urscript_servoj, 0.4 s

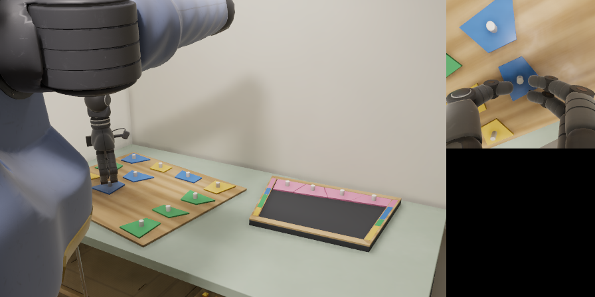R joints 94 14 -115 93 -69 4 -38, 752 12 36, -3 -4 -100, -90 -43 4, 24, tips 0 -24 158, 15 22 160, -15 22 160. Torso joints 756. Base. Camera -516 -470 600, 94 8 -33, 8 -100 0
servoj([1.6445, 0.2527, -2.0024, 1.6176, -1.1969, 0.0644, -0.6612])
rq_move(214)
set_thumb([0.000, -0.024, 0.158])
set_index([0.015, 0.022, 0.160])
set_middle([-0.015, 0.022, 0.160])
set_torso([0.756])
set_base([0.000, 0.000, 0.0000])

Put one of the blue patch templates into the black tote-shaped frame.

servoj([1.6290, 0.2452, -2.0072, 1.5975, -1.1918, 0.0662, -0.6723])
rq_move(231)
set_thumb([0.000, -0.019, 0.158])
set_index([0.015, 0.017, 0.160])
set_middle([-0.015, 0.017, 0.160])
